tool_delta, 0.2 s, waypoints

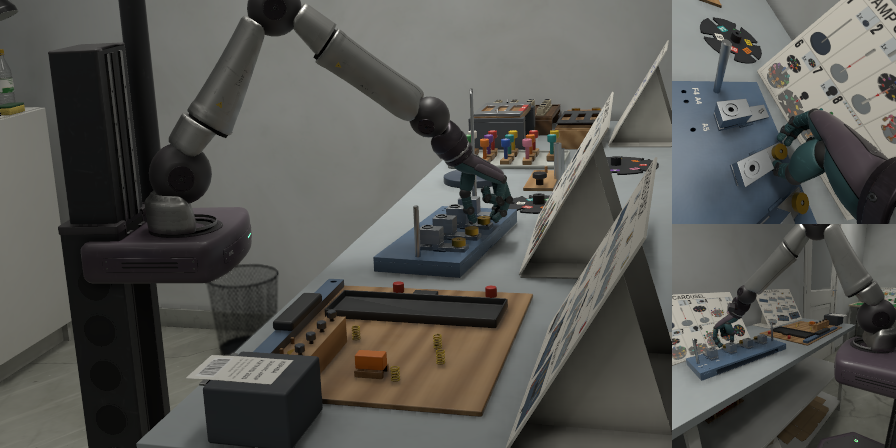R 259 513 1967, -2 100 0, 97 2 26, 30, tips 14 24 124, 24 70 125, 7 70 125, -10 40 63, -21 39 56. Base. Camera 568, -2 25 97, 100 6 0

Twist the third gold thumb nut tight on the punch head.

R499500499500498421499t501500500i500500500m500500500r500500503l501499502 B500501500
